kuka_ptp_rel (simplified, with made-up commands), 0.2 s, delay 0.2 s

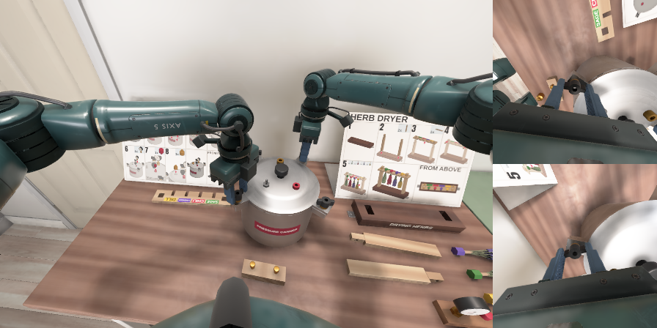R joints 99 28 -109 64 104 -80 143, 589 -208 192, 0 0 -100, -94 33 0, 38. L joints 94 15 -95 92 -87 85 -53, 439 0 193, 0 0 -100, 76 -65 0, 38. Torso joints 481. Base. Camera 114 -4 568, 75 -4 -65, -6 -100 0

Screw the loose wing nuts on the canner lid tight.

R: PTP_REL {A1 0.26, A2 0.21, A3 -0.35, A4 0.55, A5 0.00, A6 0.48, A7 -21.42}
R: GRIP(48.5)
L: GRIP(28.6)
